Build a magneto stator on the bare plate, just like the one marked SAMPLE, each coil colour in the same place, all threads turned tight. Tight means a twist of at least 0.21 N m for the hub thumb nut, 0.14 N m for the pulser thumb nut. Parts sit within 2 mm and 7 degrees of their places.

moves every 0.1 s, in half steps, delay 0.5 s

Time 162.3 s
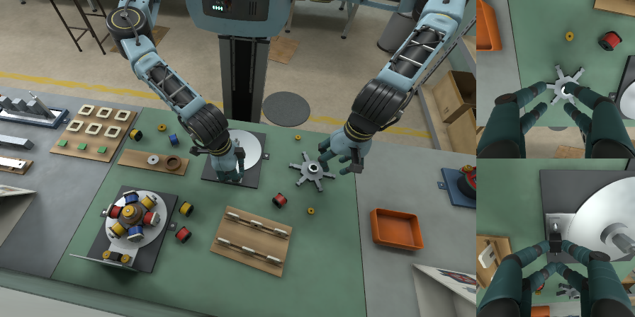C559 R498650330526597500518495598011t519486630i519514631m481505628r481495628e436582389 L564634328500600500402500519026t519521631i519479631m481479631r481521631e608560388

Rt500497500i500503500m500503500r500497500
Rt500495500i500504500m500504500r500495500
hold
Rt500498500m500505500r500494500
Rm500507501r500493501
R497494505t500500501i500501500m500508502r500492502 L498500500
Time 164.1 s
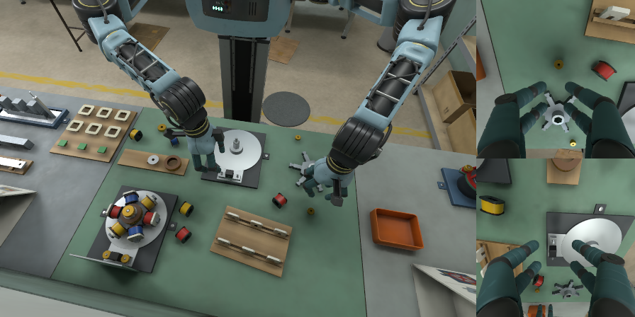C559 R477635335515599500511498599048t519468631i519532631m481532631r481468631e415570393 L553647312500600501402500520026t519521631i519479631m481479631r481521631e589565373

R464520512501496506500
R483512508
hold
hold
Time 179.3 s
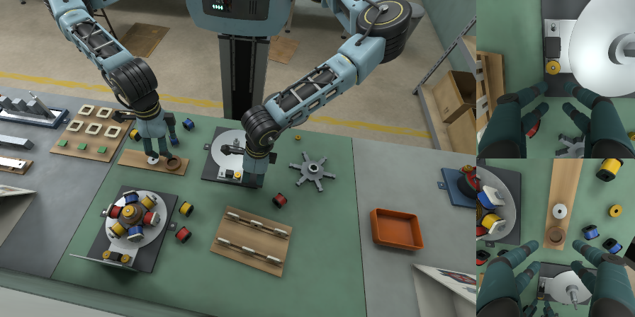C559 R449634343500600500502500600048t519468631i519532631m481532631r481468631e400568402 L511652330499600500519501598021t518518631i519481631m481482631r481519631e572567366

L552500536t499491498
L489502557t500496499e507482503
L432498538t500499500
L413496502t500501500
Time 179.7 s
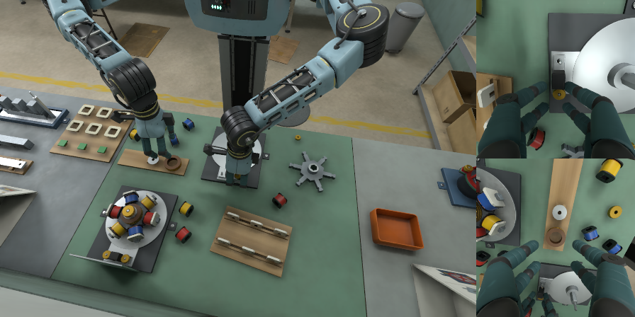C559 R448634344501600500502500600048t519468631i519532631m481532631r481468631e400568402 L503652326500600500519500598027t519524632i519481631m481482631r481519631e565570365

L452498463
L510500447i500506499
L568498466
L590498502i500501500
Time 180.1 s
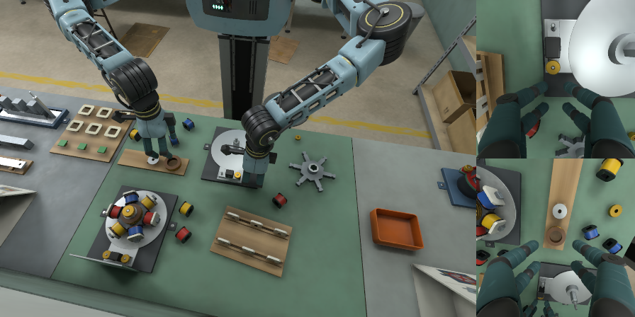C559 R449634343500600500502500600048t519468631i519532631m481532631r481468631e400568402 L509652331499600499519501598021t519518631i519481631m481482631r481519631e570567366

L552500536t499491498e555484509
L490500559e511488502
L432498538t500499500e454496493
Re504498497 L413498504
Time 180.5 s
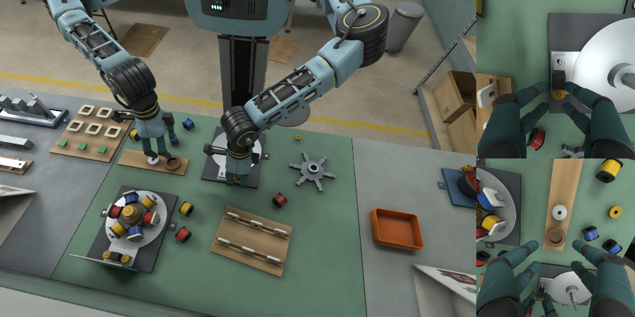C559 R448634344501600500502500600048t519468631i519532631m481532631r481468631e400568402 L503652326500600500519500598028t519525632i519481631m481482631r481519631e565570365

L452498463
L510498447i500506499
L568498466
L590498500
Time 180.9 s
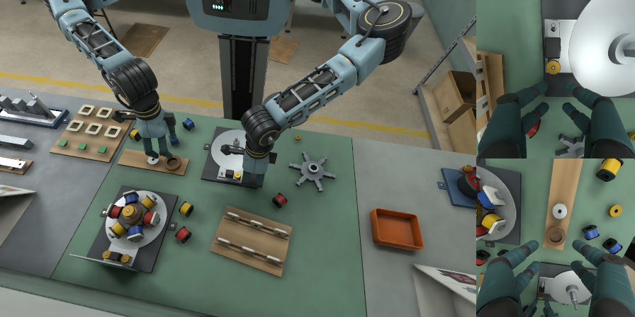C559 R449634343500600500502500600048t519468631i519532631m481532631r481468631e400568402 L509652331499600499519501598021t518518631i519481631m481482631r481519631e570567366

L552500536t499491498
L489500557t500496499
L433500540t500499500e451500492
L413498504t500501500
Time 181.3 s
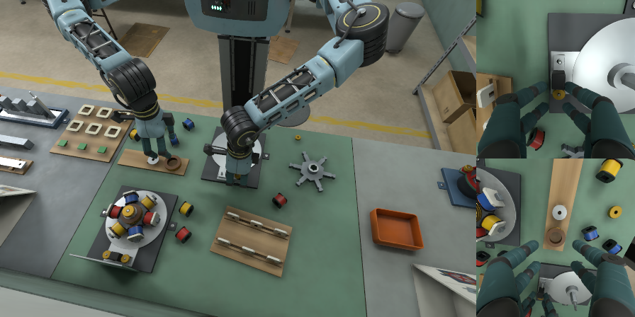C559 R448634344501600500502500600048t519468631i519532631m481532631r481468631e400567402 L502652327500600500519500598025t519521632i519480631m481482631r481519631e563569365

L452498463
L510498447i500506498
L567498466i500502499
L588498500
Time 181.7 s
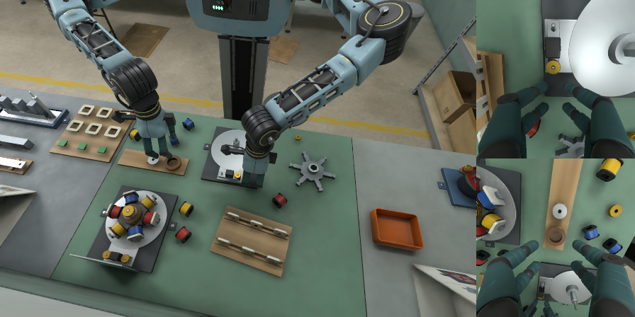C559 R449634343500600500502500600048t519468631i519532631m481532631r481468631e400567402 L510652331499600499519501598021t519518631i519481631m481482631r481519631e570568366

L545500532t500491499e546488507
L484500550e500488500
L445498532t500499500
L446498505
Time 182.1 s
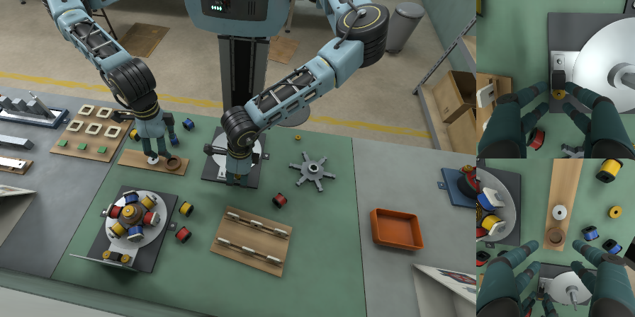C559 R448634344501600500502500600048t519468631i519532631m481532631r481468631e400567402 L503652326500600500519500598028t519525632i519481631m481482631r481519631e565570365

L465498489
hold
hold
hold
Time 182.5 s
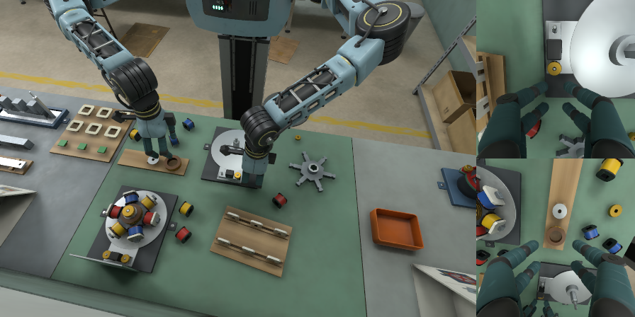C559 R449634343500600500502500600048t519468631i519532631m481532631r481468631e400567402 L509652330499600500519501598021t519518631i519481631m481482631r481519631e569568366

hold
hold
L510500478
L523502463
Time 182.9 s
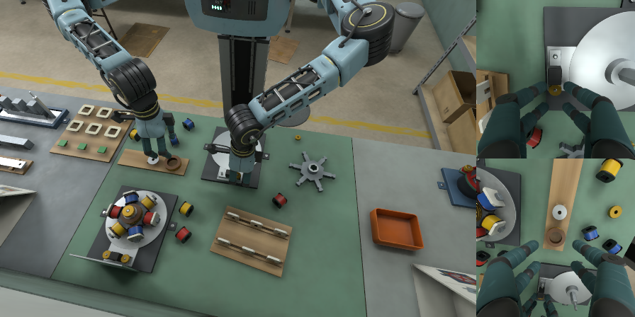C559 R448634344501600500502500600048t519468631i519532631m481532631r481468631e400567402 L503652329500600500519500598022t519519631i519480631m481482631r481519631e565569365

L552502475
L572502504
L541502539t500492498
L488500560t500497499e506488501
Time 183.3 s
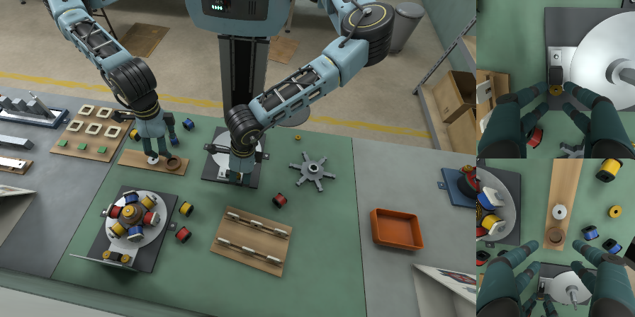C559 R448634344501600500502500600048t519468631i519532631m481532631r481468631e400567402 L503652328500600500519500598022t519519631i519481631m481482631r481519631e565569365

L433496540e451498492
L415496503t500501500e420508488
L452498463502500500500
L510500447i500507499
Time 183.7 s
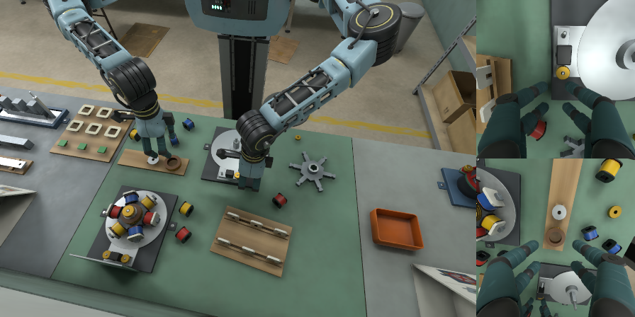C559 R448634343501600500502500600048t519468631i519532631m481532631r481468631e400567402 L512653327499600500519500598022t519519631i519481631m481482631r481519631e572569366

L567498466i500503500
L588500502t500497500i500501500
L552500536t499491499
L490500559e511490502
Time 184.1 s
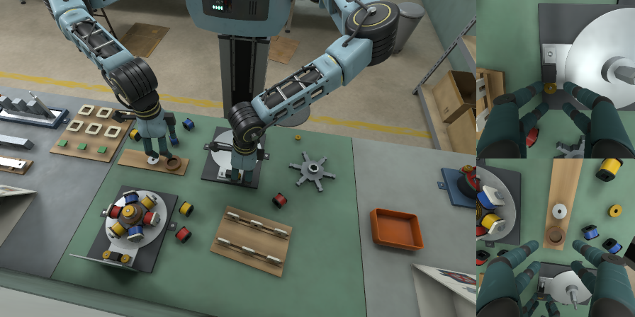C559 R448634344500600500502500600048t519468631i519532631m481532631r481468631e400567402 L501652330500600500518500598024t519519631i519479631m481482631r481519631e563569365

L432498538t500499500e454496493
L413498502
L452498463t500501500
L510500447i500506498
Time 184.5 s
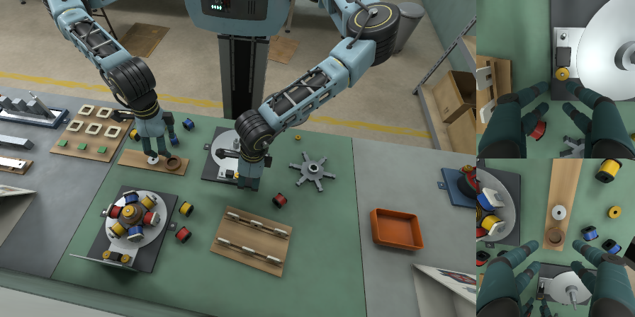C559 R448634344500600500502500600048t519468631i519532631m481532631r481468631e400567402 L512653327500600500518500598022t519520631i519481631m481482631r481519631e571569366

L568498466i500502499
L590498500i500501500
L552500536t499491498
L490500559t500496499e511488502
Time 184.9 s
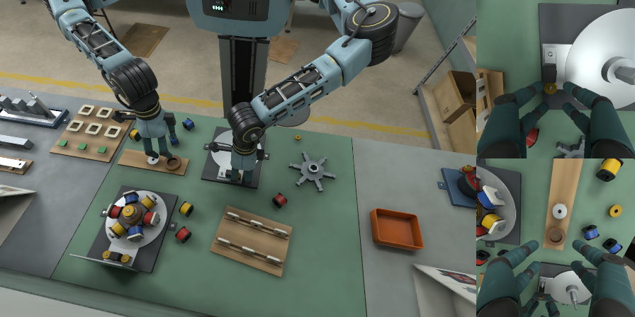C559 R448634344500600500502500600048t519468631i519532631m481532631r481468631e400568402 L501653330500600500518500598023t519519631i519479632m481482631r481519631e563569365

L433498540t500499500e451496492
L413498502
L450498463t500501500
L508500447
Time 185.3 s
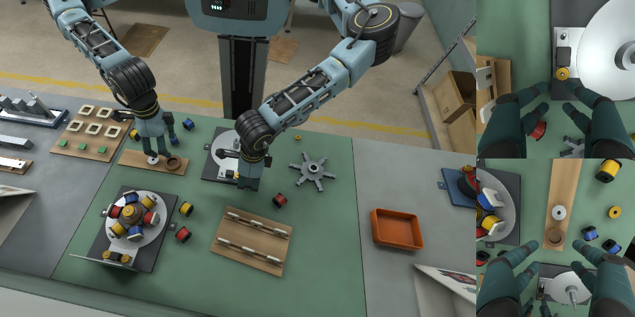C559 R448634344500600500502500600048t519468631i519532631m481532631r481468631e400568402 L512652327500600500518500598022t518520631i519481631m481482631r481519631e571569366

L567498466
L590500500
L547500531t500491499
Re504504497 L484502550500498500500t500496499e502490500
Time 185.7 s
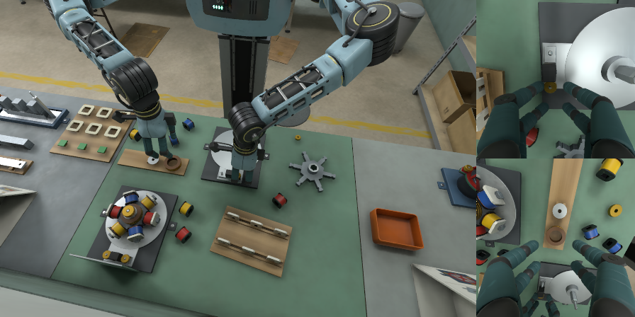C559 R448634344500600500502500600048t519468631i519532631m481532631r481468631e400567402 L501652329500600500518500598023t518519631i519479632m481482631r481519631e563569365

L448500535500486498500t500499500
L449502509500468498500
L471502498500442500500
L492502502500424502500t500495500i500503499m500505500r500495500
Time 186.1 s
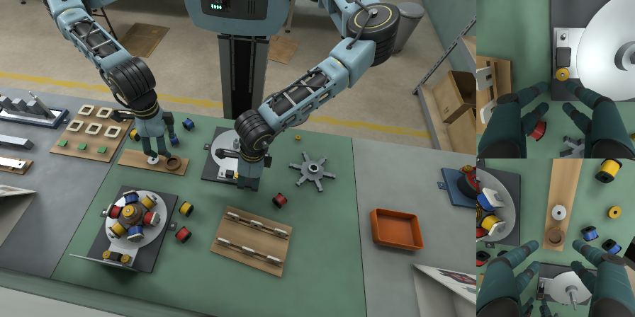C559 R448634344500600500502500600048t519468631i519532631m481532631r481468631e400567402 L511652327500600500518500598023t519520631i519481631m481482631r481519631e571569366

L505500505500436500500
L507498505t500495500m500505500r500495500
Lt500500499m500505500r500495500
Lt500498499i500502499m500501499r500498499
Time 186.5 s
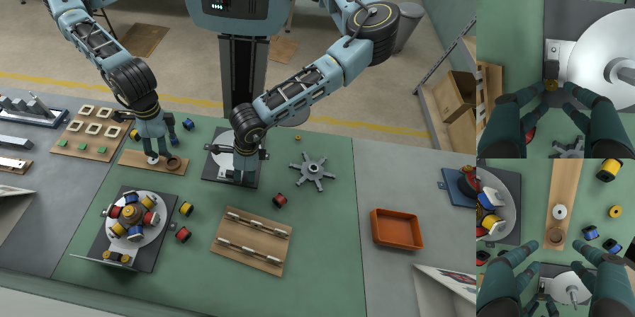C559 R448634344501600500502500600048t519468631i519532631m481532631r481468631e400568402 L504653330501600500503500600023t519519631i519479632m481482631r481519631e566569366

Lt500492497i500510497m500509496r500491496
Lt500484494i500522491m500519490r500481490
Lt500477489i500530484m500528483r500472483
L502498500498506500500t500477488i500530483m500524484r500476484
